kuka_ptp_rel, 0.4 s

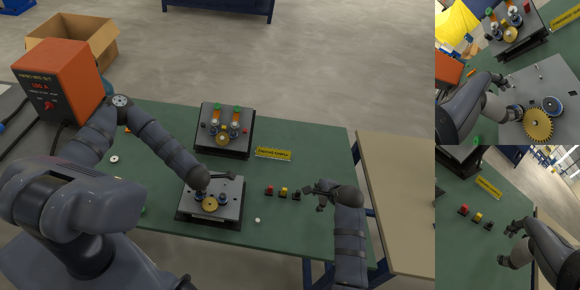R joints 49 50 -36 90 62 -71 3, 622 -324 132, 0 0 -100, 94 34 0, 48, tips 15 15 124, 24 78 126, 6 78 125, -10 40 65, -21 39 59. L joints 96 17 -109 114 63 -99 138, 467 58 105, 0 0 -100, -78 -62 0, 55, tips 23 -14 125, 24 -84 125, 6 -84 125, -10 -40 66, -21 -39 60. Torso joints 720. Base. Camera 12 -259 938, 58 33 -74, 53 -85 4

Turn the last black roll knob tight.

R: PTP_REL {A1 -0.01, A2 -0.28, A3 -0.09, A4 -0.83, A5 0.06, A6 0.31, A7 -0.54}
R: GRIP(48.4)
L: PTP_REL {A1 0.38, A2 3.91, A3 -1.13, A4 0.48, A5 -1.61, A6 1.93, A7 -2.81}
L: GRIP(64.6)
L: SET_thumb({thumb_x -4.0, thumb_y 2.7, thumb_z -0.3})
SET_torso({t1 1.2})
